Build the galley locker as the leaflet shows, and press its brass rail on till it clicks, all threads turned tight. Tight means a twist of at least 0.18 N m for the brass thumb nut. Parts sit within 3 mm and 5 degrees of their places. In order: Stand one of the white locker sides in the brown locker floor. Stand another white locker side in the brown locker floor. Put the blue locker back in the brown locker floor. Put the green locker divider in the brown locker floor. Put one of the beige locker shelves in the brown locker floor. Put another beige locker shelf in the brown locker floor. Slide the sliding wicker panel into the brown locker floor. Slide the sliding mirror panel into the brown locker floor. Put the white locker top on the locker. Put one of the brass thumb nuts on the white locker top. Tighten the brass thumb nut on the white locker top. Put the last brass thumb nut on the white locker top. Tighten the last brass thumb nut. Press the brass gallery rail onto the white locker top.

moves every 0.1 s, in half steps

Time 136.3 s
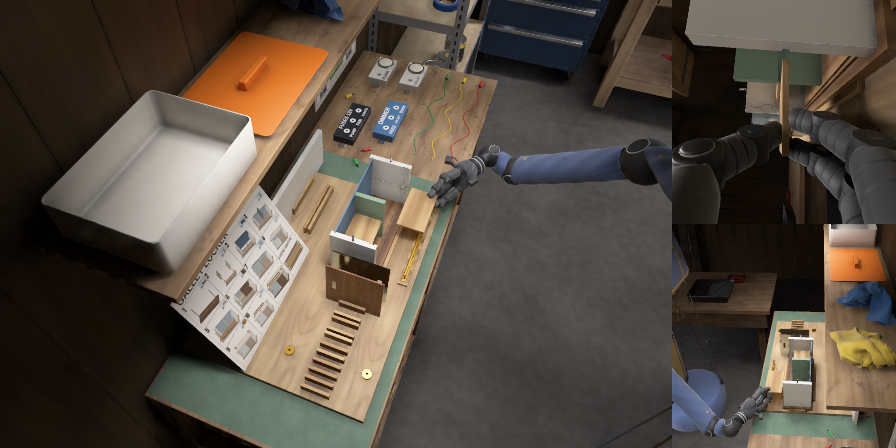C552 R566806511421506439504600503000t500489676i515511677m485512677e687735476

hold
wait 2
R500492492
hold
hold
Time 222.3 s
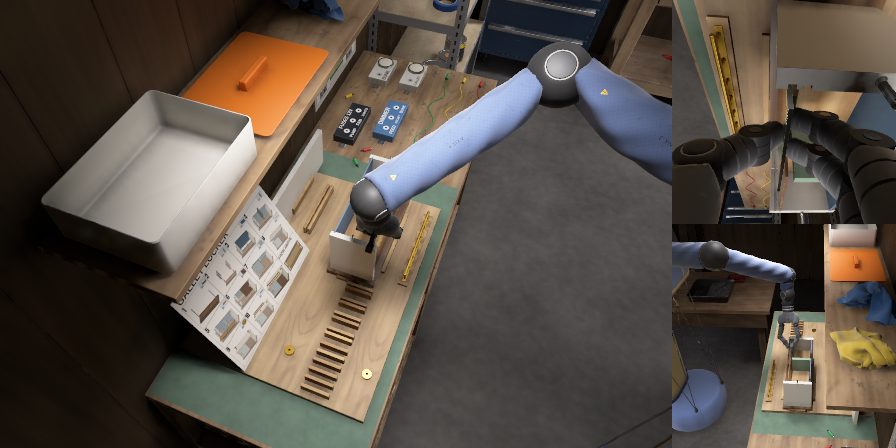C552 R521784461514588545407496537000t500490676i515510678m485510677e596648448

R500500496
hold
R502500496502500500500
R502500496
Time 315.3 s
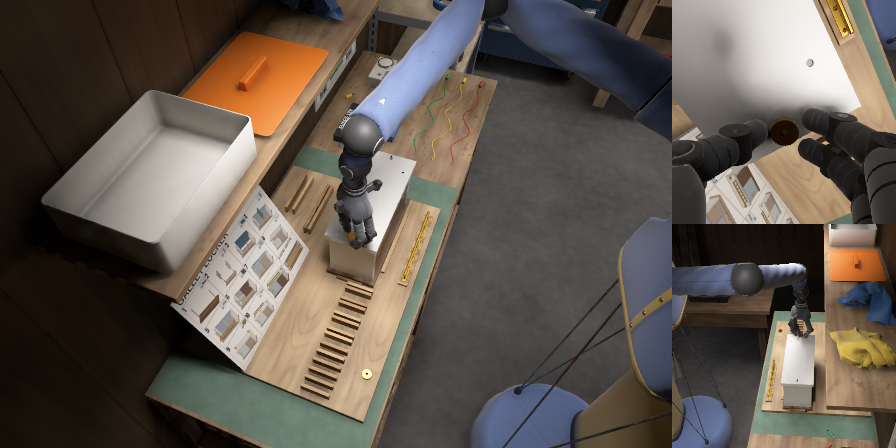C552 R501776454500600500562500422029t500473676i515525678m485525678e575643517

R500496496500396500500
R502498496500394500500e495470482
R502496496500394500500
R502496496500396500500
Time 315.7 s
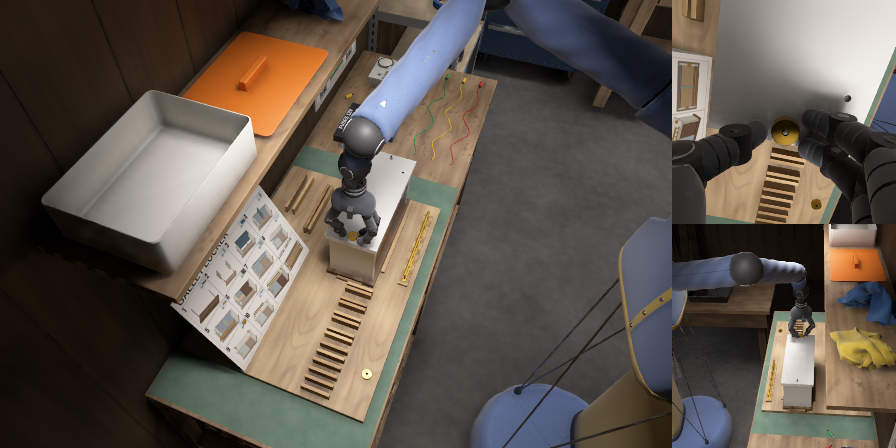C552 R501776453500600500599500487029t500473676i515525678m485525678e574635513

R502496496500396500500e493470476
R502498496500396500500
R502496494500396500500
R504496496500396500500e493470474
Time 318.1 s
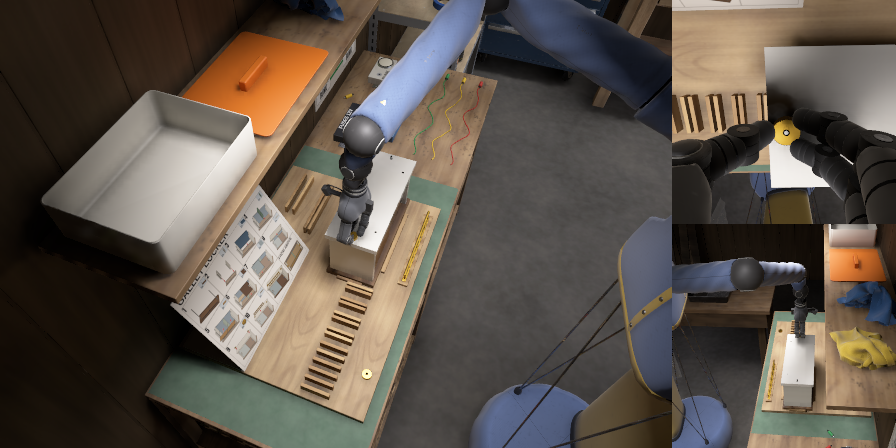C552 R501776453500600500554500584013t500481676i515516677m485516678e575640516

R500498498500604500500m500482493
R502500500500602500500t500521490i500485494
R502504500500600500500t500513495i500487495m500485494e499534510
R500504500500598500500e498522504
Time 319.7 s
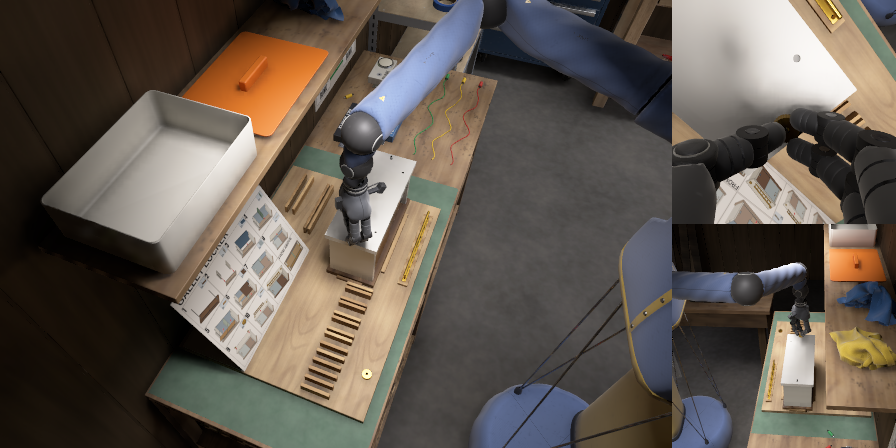C552 R501775454499600501533501405002t500490673i515515677m485514677e577652521

R504506500498550500500
R504506498498550500500
R504506498500548500500e496502496
R504506498500550500500e496484492
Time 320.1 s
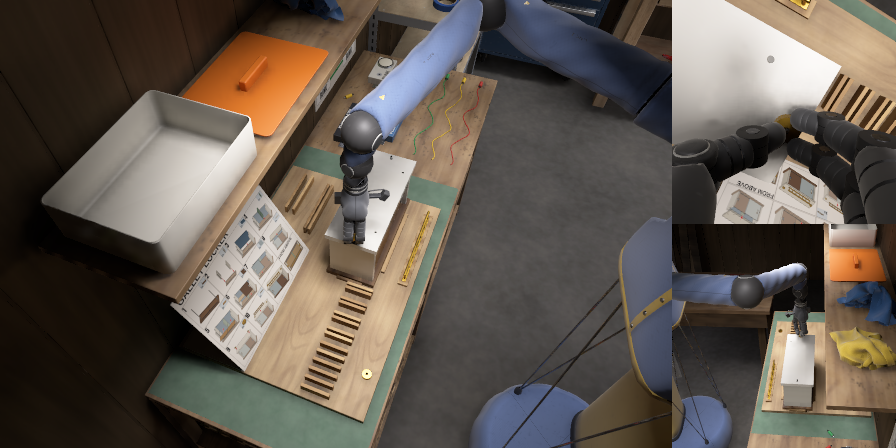C552 R501775454499600501497501400002t500490673i515515677m485514677e577652522

R504506496498550500500
R504506498498550500500
R504506498498550500500
R504506498498550500500e500518504
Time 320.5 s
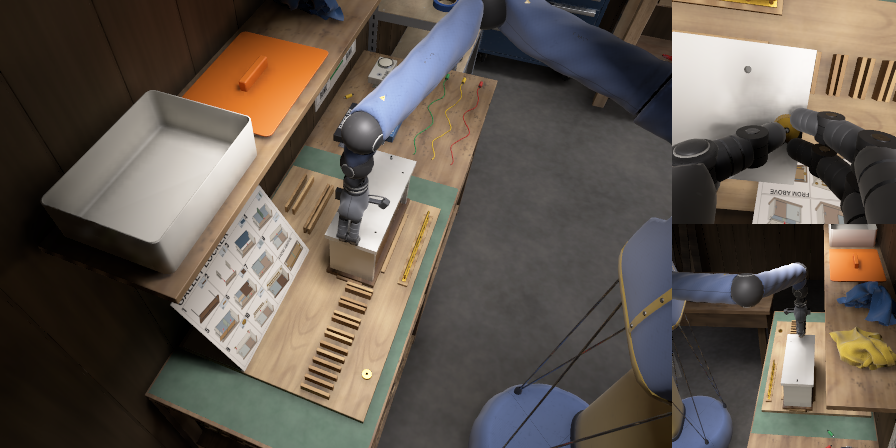C552 R502775454499600501463500407002t500490673i515515677m485514677e577652522

R504506496498550500500e498510500
R504506496500544500500e496498496
R504506496500530500500e496492494
R504506496498520500500
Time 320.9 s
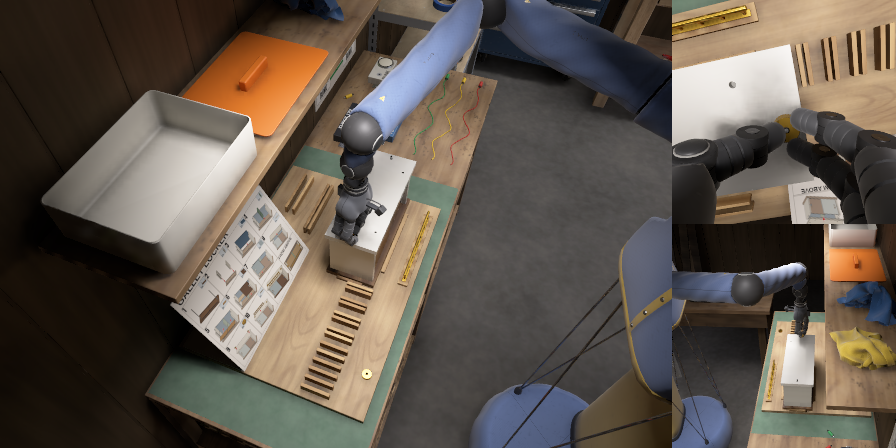C552 R502775454500600501437501422002t500490673i515515677m485514677e576651521

R504506498498518500500e502502502
R502498498500500500500e500502500
Re498508500
hold
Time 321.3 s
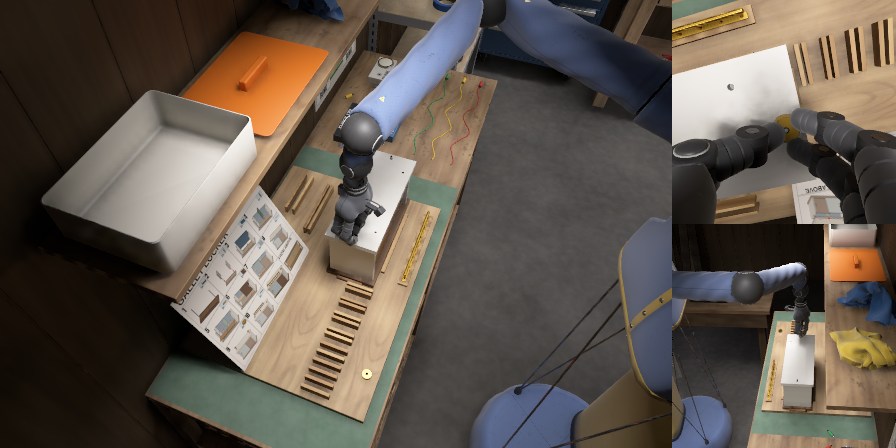C552 R502775454500600501435501424002t500490673i515515677m485513677e576650520

R502498498
hold
hold
R502498498500512500500
R502500498498532500500
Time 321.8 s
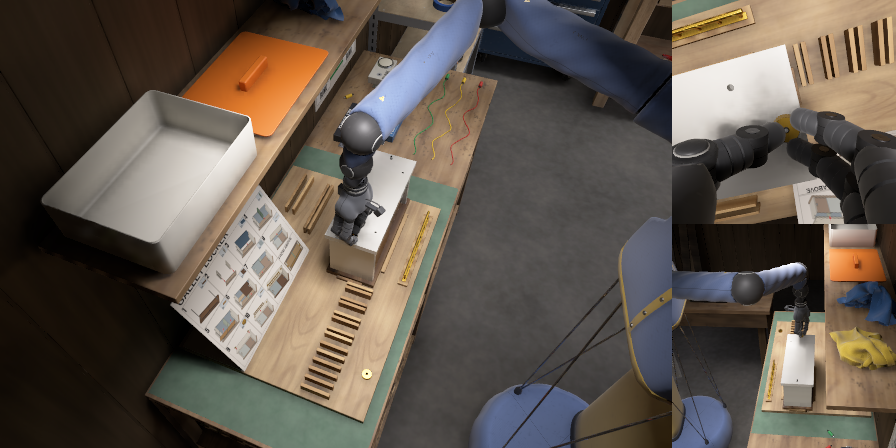C552 R502775454500600501433501426002t500490673i515515677m485514677e576651521

R502502498498546500500
R504504498498550502500
R502506498500542502500e500510502
R502506498500530500500e498498498
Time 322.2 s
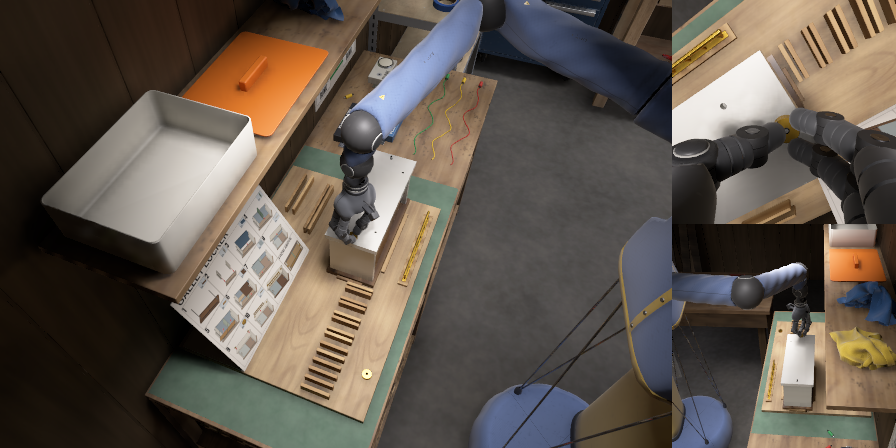C552 R502775453500600500414500449002t500490673i515514677m485515678e577653522

R500506498500522500500e496492494
R502506498500520500500e498492496
R502508500500520500500
R502508500500520502500
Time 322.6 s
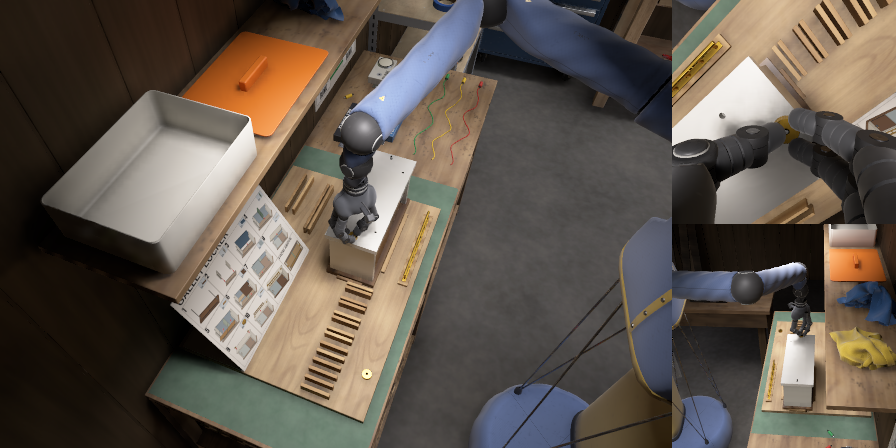C552 R502775453501600500408501461002t500490673i515513677m485515678e576650520

R502508500500520502500e502510504
R502508500500520500500e500508502
R502508500500520500500
R502498498500498500500
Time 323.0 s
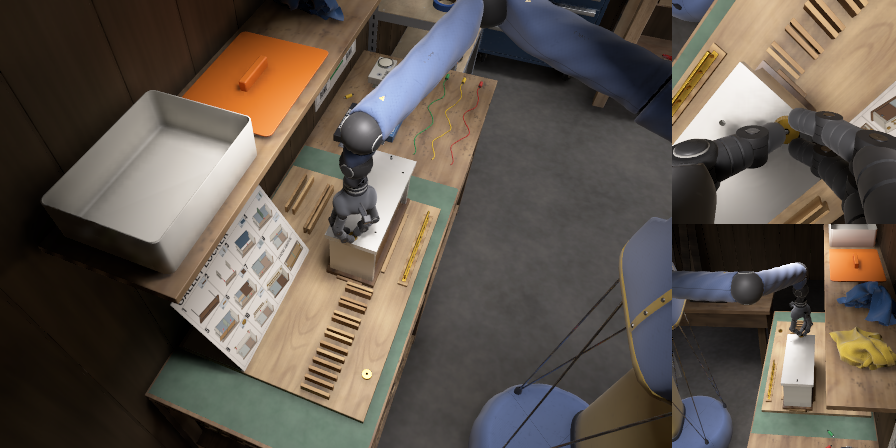C552 R502775453501600500404501473002t500490673i515513677m485515678e576650521

R502498498
hold
hold
hold
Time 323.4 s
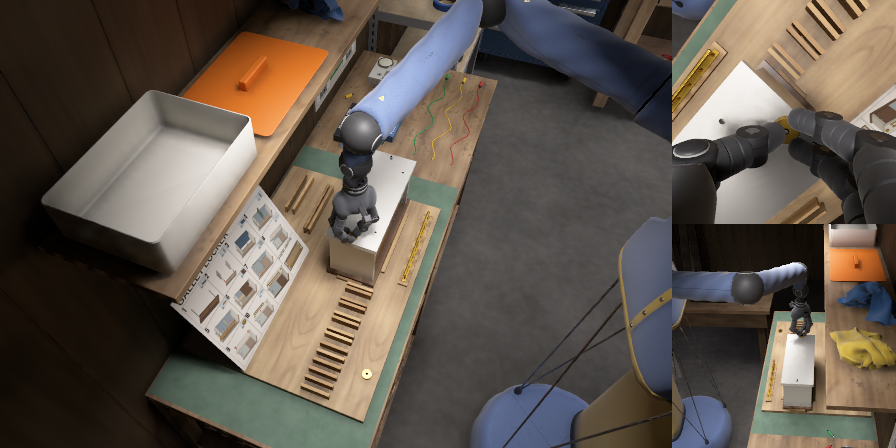C552 R502775453501600500405501469002t500490673i515513676m485515678e576650521

R502500498500518502500
R502502498500538502500
R502504500500548502500
R502506500500546500500e500518504
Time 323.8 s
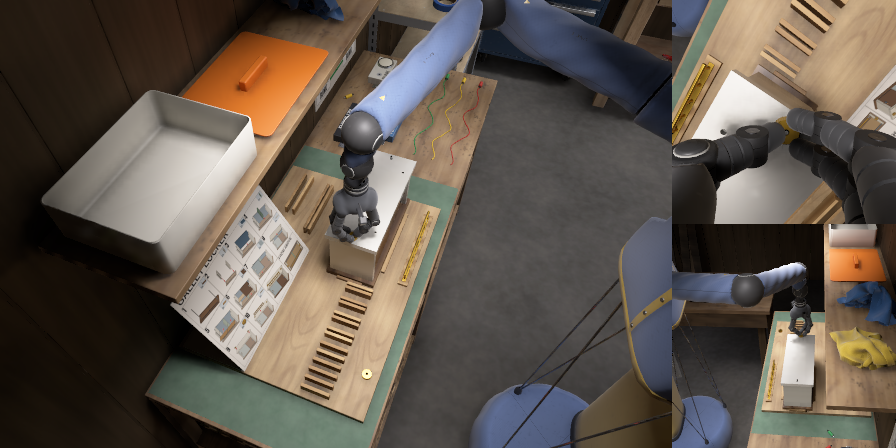C552 R502775453500600500401500489001t500490673i515511676m485516678e577652522

R502506502500536500500
R502506502500526500500
R502508504500520500500
R502508504502518500500
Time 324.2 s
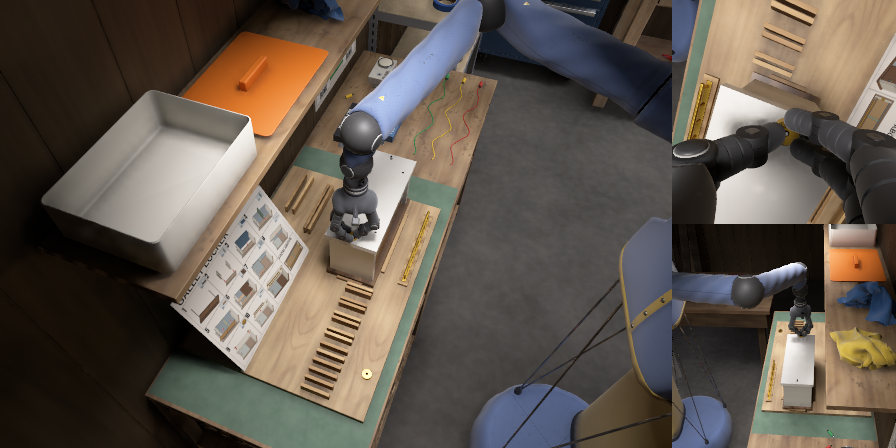C552 R502775452500600500400500509001t500490673i515509675m485517678e577654522

R502508504502518500500
R502508504502518502500
R504508504500518502500
R504508504500518500500
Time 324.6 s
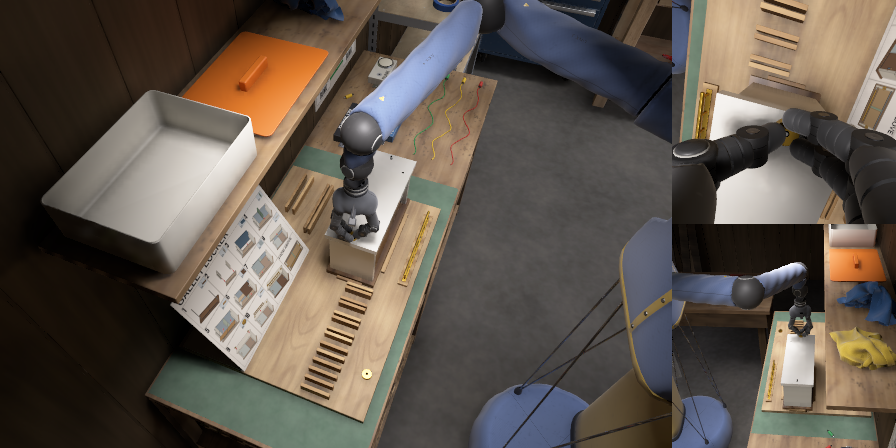C552 R502775452500600500402500520000t500490673i515508675m485517678e577655522

R502508504500518500500
R502508504502520500500e498504498
R504508504502520500500
R502498498500496500500
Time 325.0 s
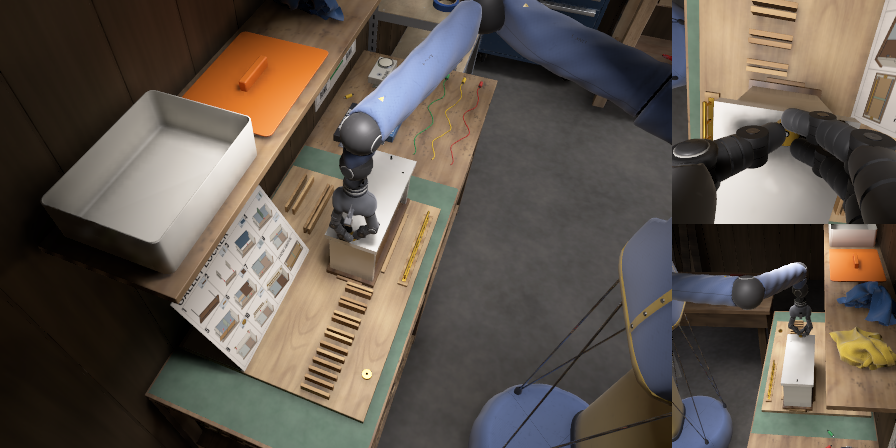C552 R502775452500600500405500531000t500490673i515507675m485517678e576655522

hold
Rt500512494i500496497m500482493
hold
Rt500514493m500481492
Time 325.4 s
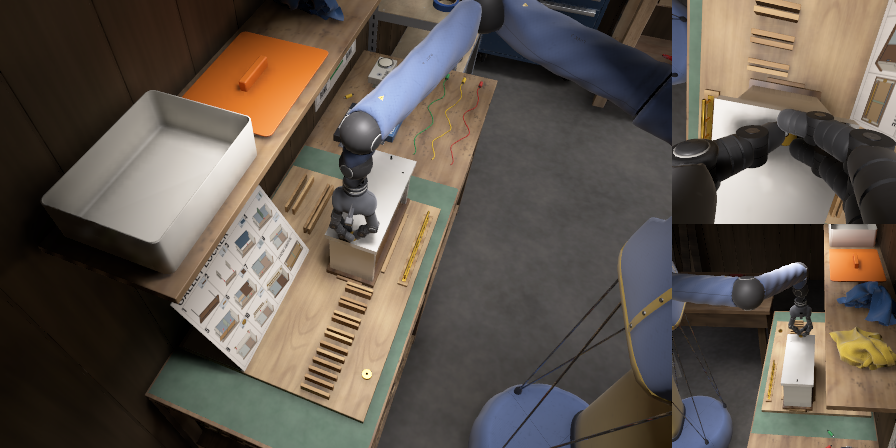C552 R502775452500600500404500526000t500490673i515504672m485516678e577655522

Rt500513494m500482493
R504500498502498500500t500506497i500505502m500489496
R504502500502494500500t500493502i500515505m500501499e496488494
R504504500502488500500t500485503i500520505m500508500e495480490
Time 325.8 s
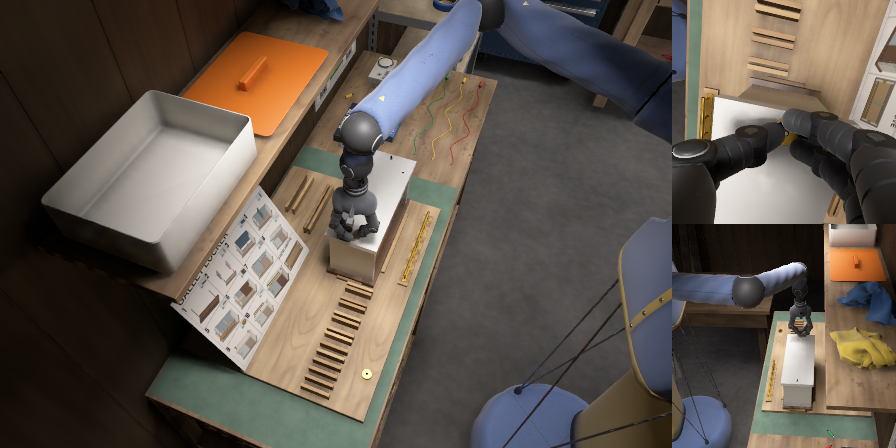C552 R502774453500600500403500524003t500487674i515509674m485516677e577653521

R504504502500474500500t500483504i500519505m500510501e496480492
R502506500500444500500t500487502i500520505m500508501
R500506502500416500500t500495500i500521506m500503500e495480488
R498508500502406500500t500499500i500522507
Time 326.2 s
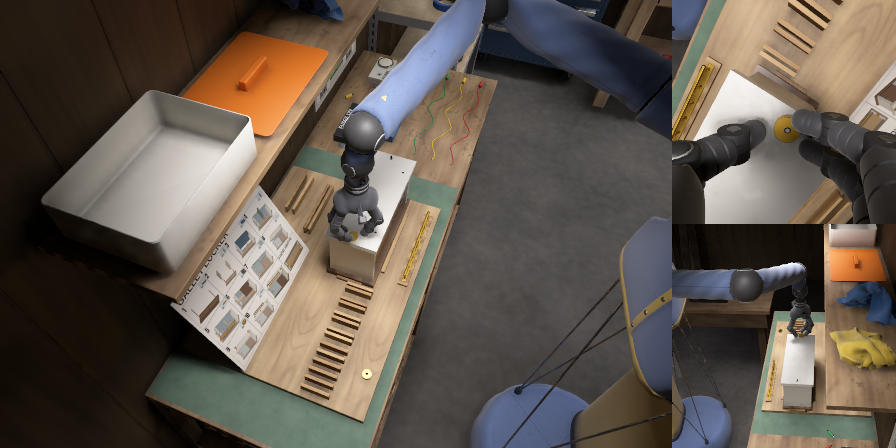C552 R502774454500600500402500480026t500472676i515516674m485525678e577648520

R500508498502408500500t500501500i500522507e494496492
R500510496502408498500i500523507
R500502498500404498500t500501500i500498500
R502494498500400500500i500490498
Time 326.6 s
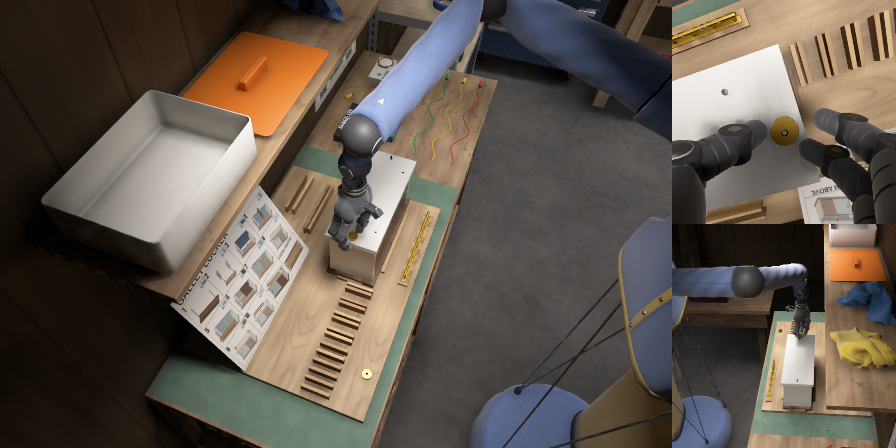C552 R501776454501600500437501422033t500473676i515533680m485525678e576645518

R504496498500400502500i500489498e497474488
R502496498500418502500
R500496498500456500500
hold
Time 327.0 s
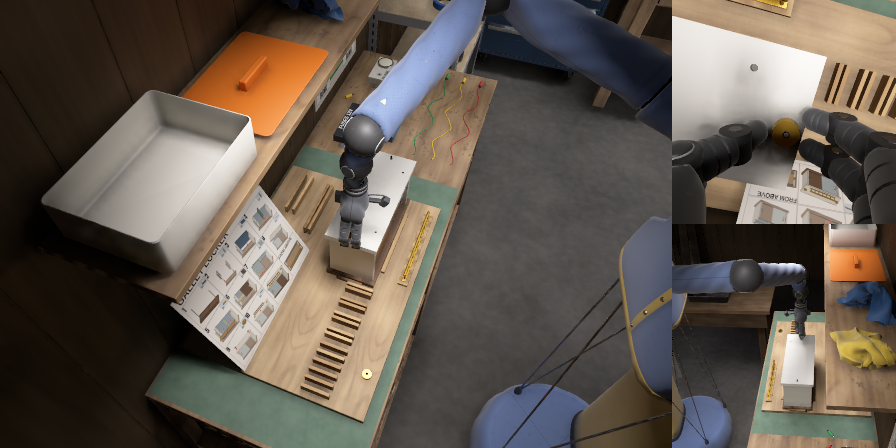C552 R502776454500600500479500402029t500473676i515526678m485525678e575641517

hold
hold
R502496498502504500500t500505500i500494499m500496500
R502494498502506502500
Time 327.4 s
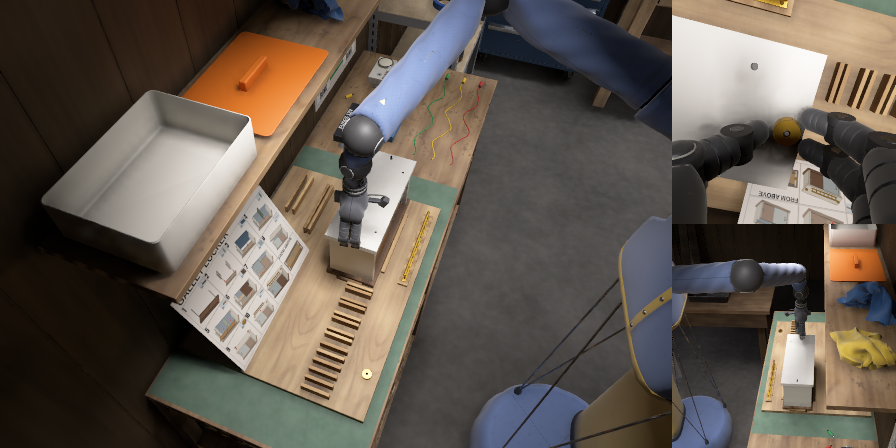C552 R502776454500600500477501403024t500476676i515523678m485523678e575640516

R500494496500512502500t500505500i500495500m500496500
R502496498500518500500t500505500i500496500m500496500
R502498498500532500500t500499500i500496500m500496500
R502498498500542500500t500499500i500499500m500496500e498514502
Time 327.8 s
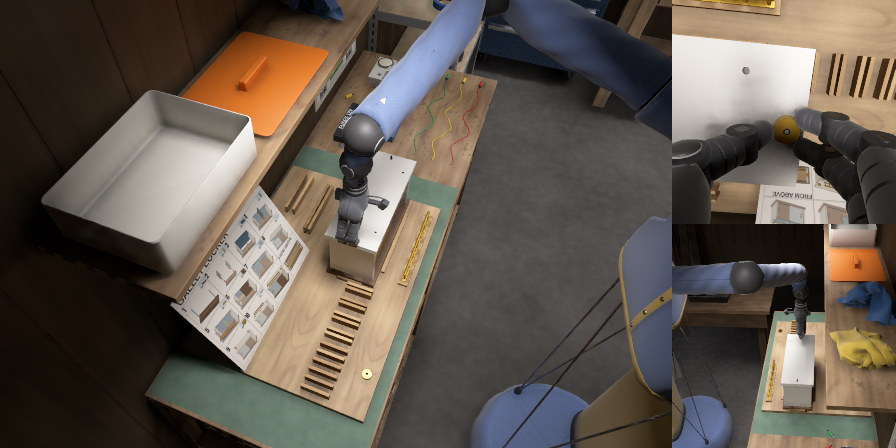C552 R502776454500600500461500408018t500478677i515519678m485519678e576642517

R502498496500546500500m500496500
R502498496500548500500t500505499i500497499m500497499
R502498498500548500500t500514495i500490497m500491497
R504498498500548500500t500522491i500484494m500485494
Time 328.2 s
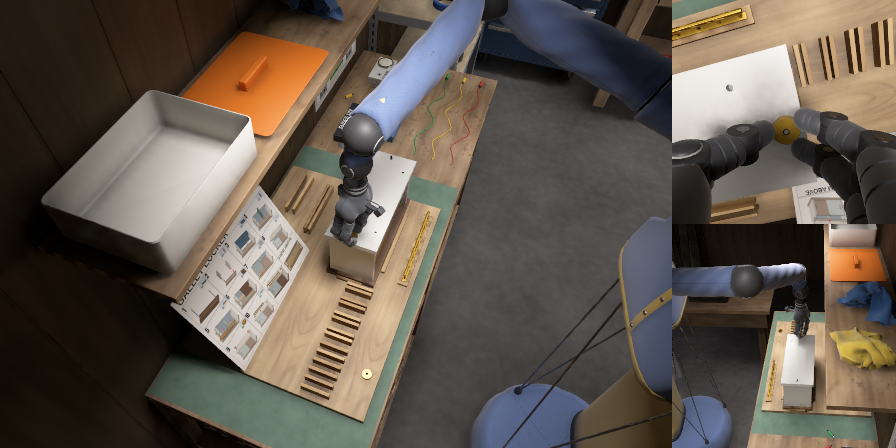C552 R502776454500600500432500427014t500481676i515517678m485517678e576645519

R502498496500548500500t500523489i500482492m500482492e500514504
R502500496500548500500t500520491i500482493m500484493
R504504496500548500500t500511495i500487495m500489495
R504504498500546500500m500488495
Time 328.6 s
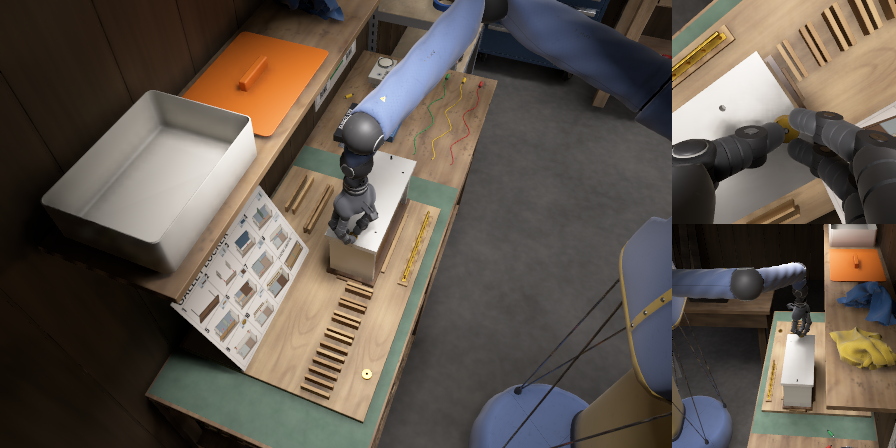C552 R502775453500600500411500454002t500489672i515513677m485515677e576647520

R502506498500536500500t500512495i500487495
R502506500500524500500t500513494i500487494m500486494
R502506500500518500500
R502506500500518502500t500514494i500487494m500484494
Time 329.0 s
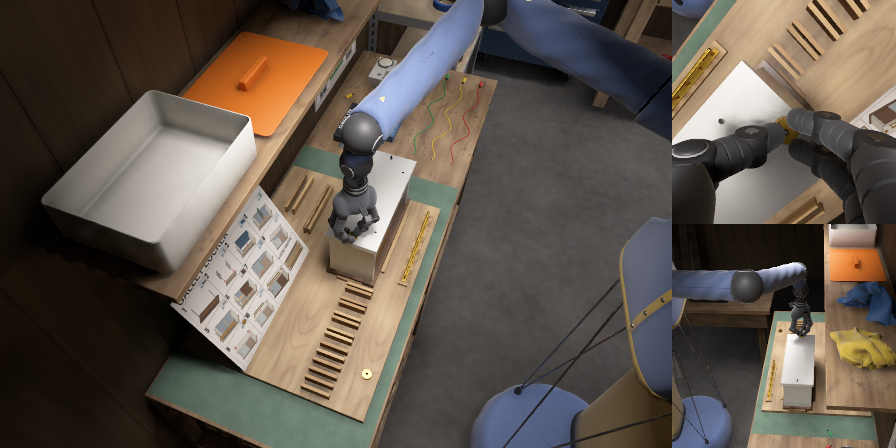C552 R502775453501600500405501469001t500489673i515511677m485515677e576649520

R502498498500500500500
hold
hold
hold
hold
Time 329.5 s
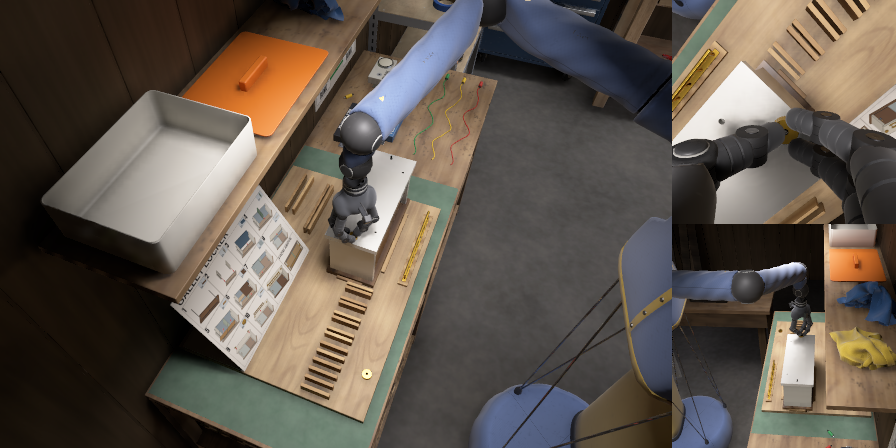C552 R502775453501600500405501468001t500489673i515511677m485515677e576649520

R502500500500502500500
R502500500500518502500
R502502500500536502500
R502504500500546502500e500518504
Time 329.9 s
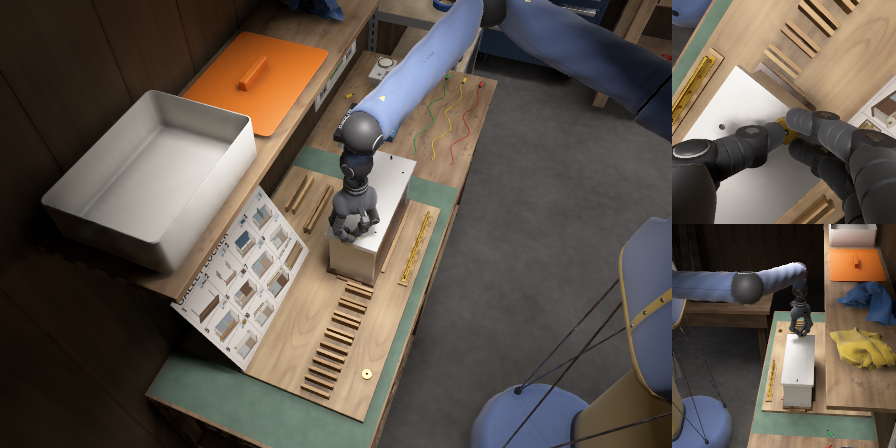C552 R502775453500600500402500480001t500489673i515510677m485515677e577651521

R502506502500546500500
R502506502500536500500
R502508504500524500500
R502508504500518500500
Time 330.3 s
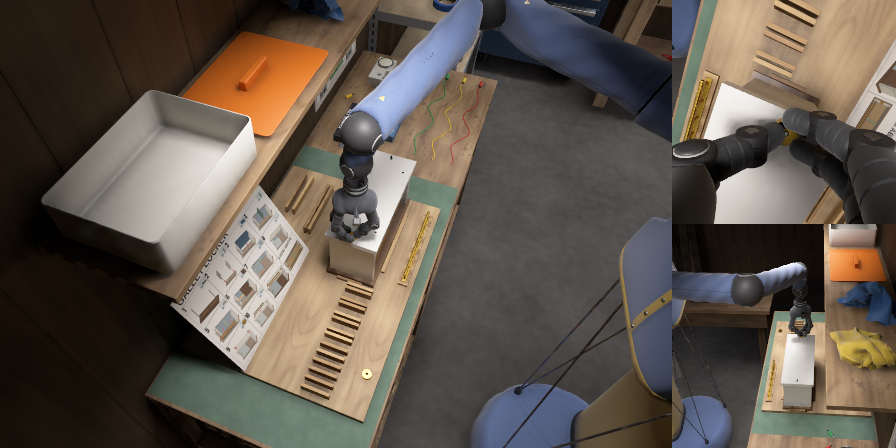C552 R502775452500600500400500505000t500489673i515508676m485516678e577652521

R502508504502518500500
R504508504502518500500
R504508504500518500500
R504508506500518500500
